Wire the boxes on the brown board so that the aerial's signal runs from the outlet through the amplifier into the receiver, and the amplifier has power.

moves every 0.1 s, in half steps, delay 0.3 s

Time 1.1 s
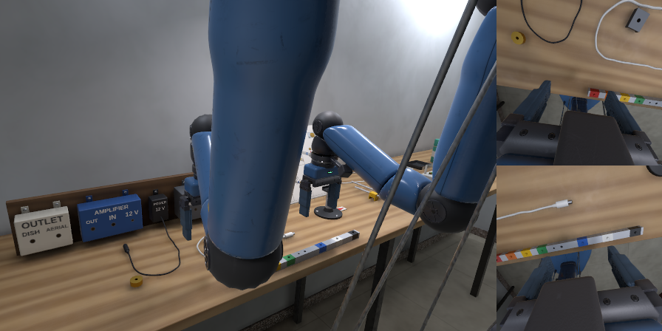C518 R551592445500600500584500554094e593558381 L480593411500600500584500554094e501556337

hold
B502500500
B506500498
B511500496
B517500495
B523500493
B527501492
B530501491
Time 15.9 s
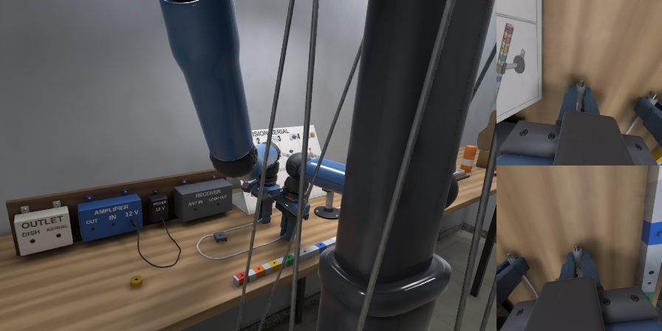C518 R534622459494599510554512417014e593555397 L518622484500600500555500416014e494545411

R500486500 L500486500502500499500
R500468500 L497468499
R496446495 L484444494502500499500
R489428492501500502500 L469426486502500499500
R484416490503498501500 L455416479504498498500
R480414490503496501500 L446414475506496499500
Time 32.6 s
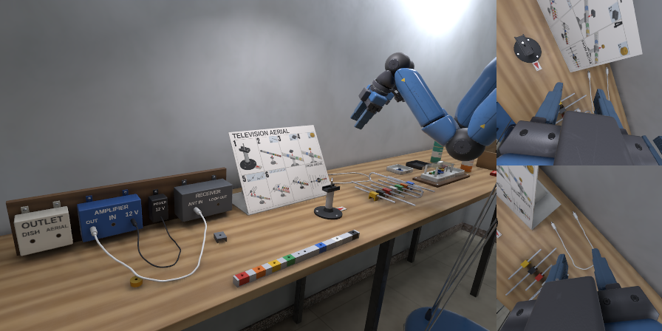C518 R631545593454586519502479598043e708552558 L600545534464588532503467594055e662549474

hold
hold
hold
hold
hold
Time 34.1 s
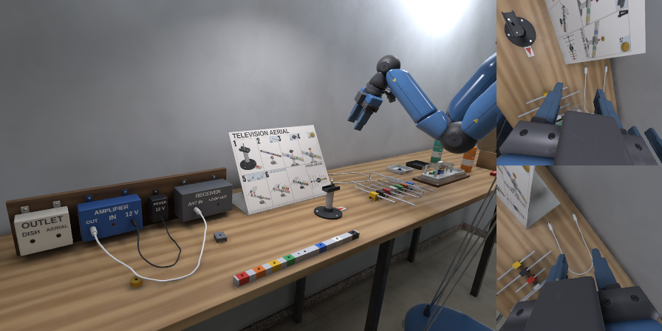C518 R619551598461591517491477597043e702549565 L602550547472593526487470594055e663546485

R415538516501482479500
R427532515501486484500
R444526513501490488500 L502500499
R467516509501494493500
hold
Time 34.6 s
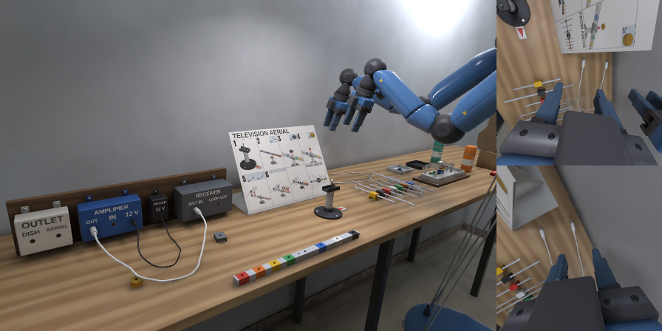C518 R593564604480597514470480593043e679533571 L603553556480596522477474594055e659540493

R498500501
hold
hold
R500498500
hold
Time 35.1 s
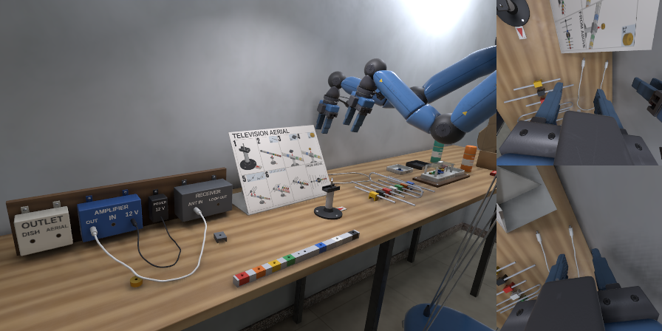C518 R587567605484598514466481592043e671524573 L603554556480596522477474594055e659540493

R499498503
hold
hold
L502498499
hold
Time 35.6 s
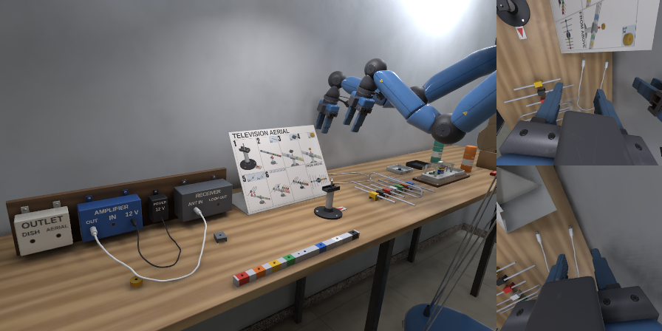C518 R587566606484598514466481592043e671524573 L603554556480596522477474594055e659540493

L500500500
R500508500e500508500 L500508500e500508500
R500520500e500520500 L500520500e500520500
R500532500e500532500 L500530500e498532501
R500540500e500540500 L500540500e500540500
R500548500e500544500 L500550500e501544497
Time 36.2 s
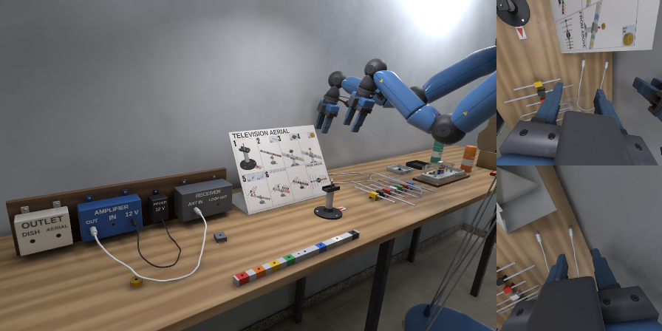C518 R587567606484598514466481592043e671524573 L603554556480595522477474594055e659541493

R500550500e502544499 L500552500e503544496
R502544499e500542500 L502544499e502542499
R502540499e500540500 L502538499e500540500
R502540499e500540500 L502538499e498538501
R500536500e500538500 L500536500e498538501
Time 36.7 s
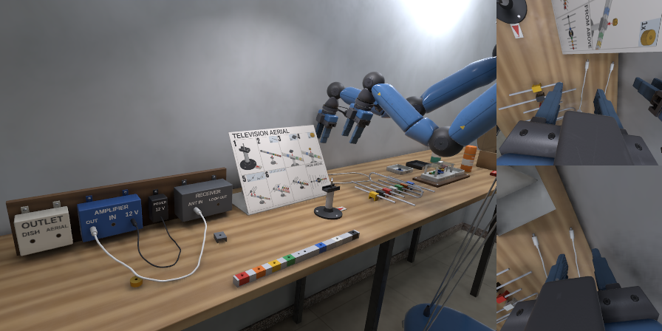C518 R587579606484598514466481592043e671535573 L603566556480596522477474594055e660552492

R500536500e498538501 L500538500e498538501
R500538500e500540500 L500538500e498538501
R502540499e500540500 L500538500e500540500
R502538499e500540500 L500538500e498538501
R500536500e498538501 L502536499e498538501
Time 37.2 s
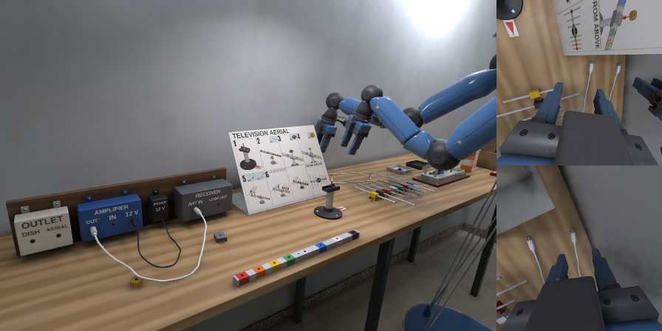C518 R587590606484598514466481592043e671546573 L603577556480596522477474594055e660563492

R500536500e498538501 L502536499e498540501
R500538500e500540500 L500540500e498540501
R500540500e500540500 L500540500e498540501
R500534500e500540500 L500534500e496538502
R500524500e498536501 L500522500e495532504
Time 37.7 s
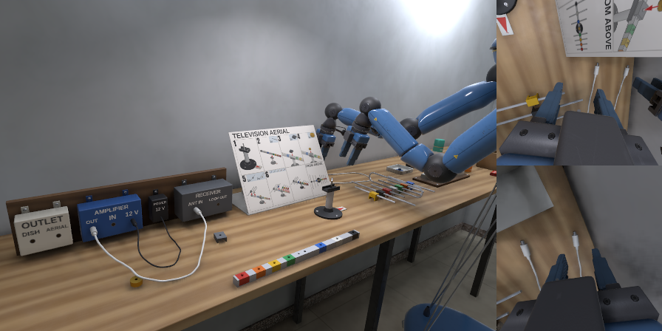C518 R587601606484598514466481592043e671557573 L603588556480596522477474594055e660574492

R502510499e498520501 L500510500e497518504
L502502499
hold
hold
hold
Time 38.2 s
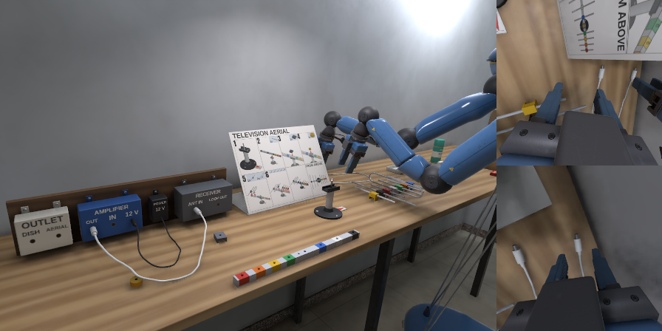C518 R587609606484598514466481592043e671566573 L603596556480595522477474594055e659583493

R498512501500500500494
R495524503500502500484
R495534503500506500500
R493542503500506500483
R495540504500504500500
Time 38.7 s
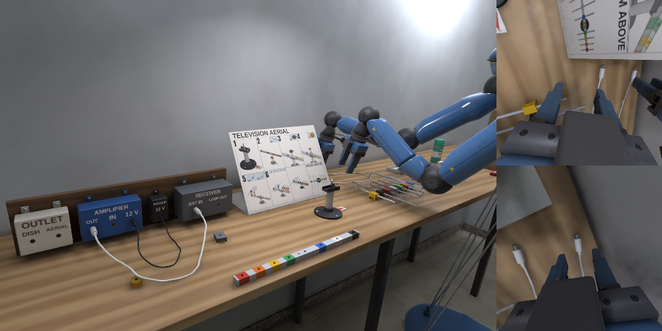C518 R587610606484598514466481592043e671566573 L603596556480595522477474594055e659583493

R497530504
R499520503
R499512503
hold
hold
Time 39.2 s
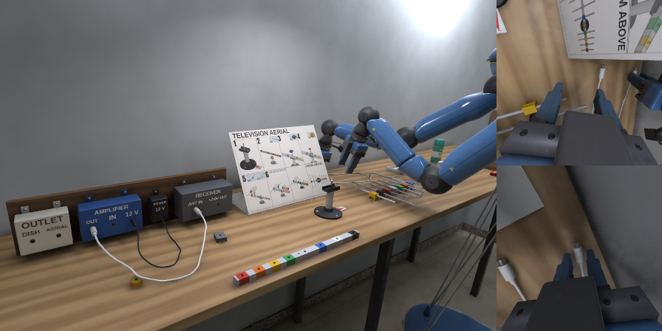C518 R585620607485598515470481593026e670565573 L603596556480596522477474594055e659583493

hold
R500502500500500500474
hold
hold
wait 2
L500500500
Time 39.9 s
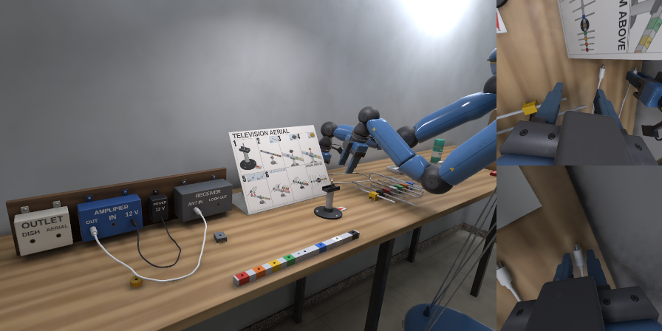C518 R585621607485598515470481593026e670564573 L603596556480595522477474594055e659583493

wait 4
R502502499
hold
hold
R502488499
R504470500
R517446503 L500500500
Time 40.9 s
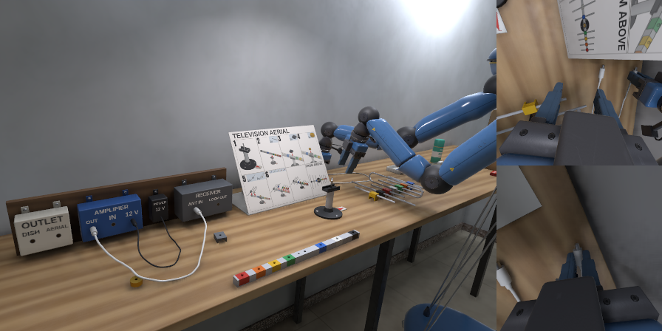C518 R585621607484598515470481593013e670565573 L603596556480596522477474594055e659583493

R534428506 L498502505499498498500
R552420511501502506500 L493514523496498497500
R565420516503504512500 L487528546491496495500
R572424521504506518500 L479538568488494493500
R572426526504508522500 L473544577488494493500
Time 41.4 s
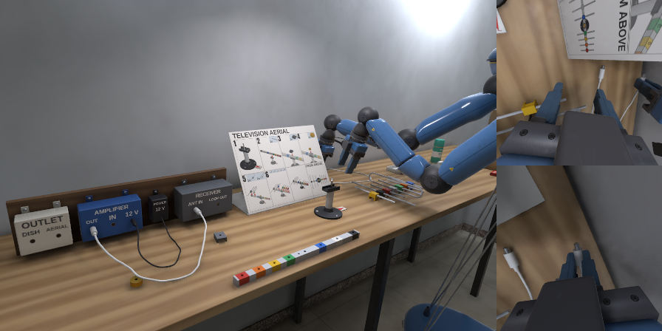C518 R589611608484598515470481593013e673568573 L603596556481596521476474594055e659583493

R572426526505508524500 L477542568488494494500
R572424521505508524500 L483532552491496495500
R561438515503506521500 L490516529496498497500
R544456512502504514500
R523476507
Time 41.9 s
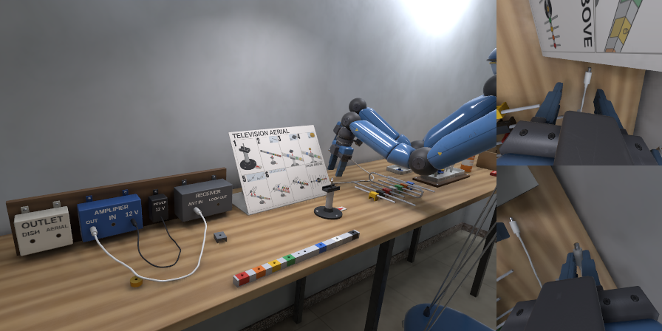C518 R608589613467592520479473594013e687580574 L597607573486599510471486595055e653570506

hold
R498498501
hold
hold
hold
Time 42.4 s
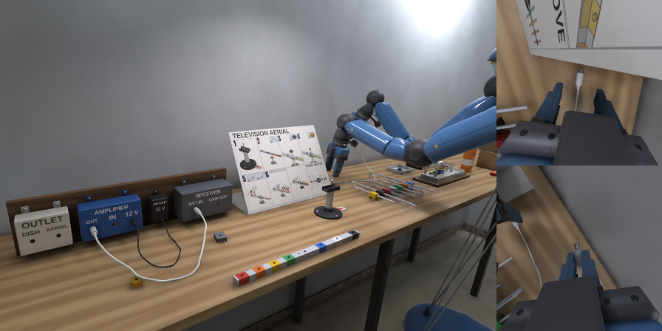C518 R618579616458588523486469594013e692584576 L596609577487599508470488595055e651565509

hold
R502498499 L500498500
hold
hold
hold
L500510500500498500492
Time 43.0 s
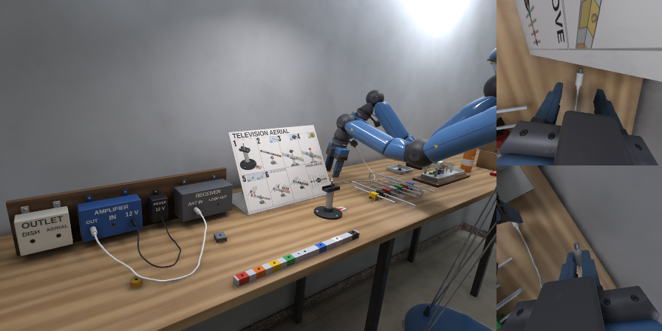C518 R618579616458588523486469594013e692584576 L596609577487599508470488595055e651565509

L498522501500496500477
L496534500500494500500
L494542501500494500480
L496540502500496500500
L497530504
L499520503
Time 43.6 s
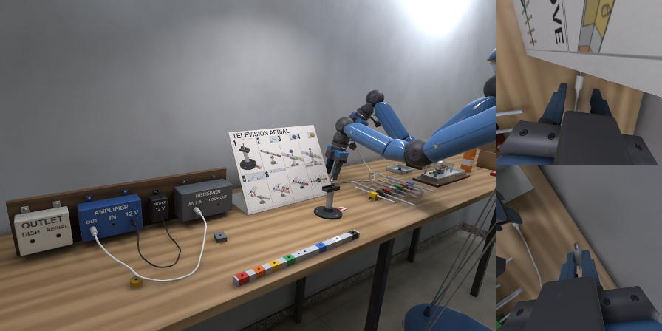C518 R618579616458588523486469594013e692584576 L595614577487599508467488594036e651565509

L501512502
hold
hold
L500500500500498500470
hold
